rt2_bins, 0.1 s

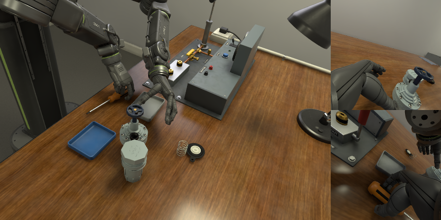R 427 -26 17, -14 2 -99, 98 -14 -14, 44, tips 12 11 105, 20 68 105, 5 68 105, -9 34 56, -18 33 50. L 615 -136 107, -2 -88 -47, -100 2 0, 81, tips 13 10 103, 18 -89 104, 3 -90 105, -11 -90 102, -24 -88 86. Camera 840 -581 566, -29 69 -67, 87 49 12

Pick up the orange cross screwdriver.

0 128 128 128 128 128 128 116 128 128 128 128 128 128 128 128 128 128 128 128 128 128 128 128 128 128 128 128 128 0 128 128 128 128 128 128 128 128 128 128 128 128 128 128 128
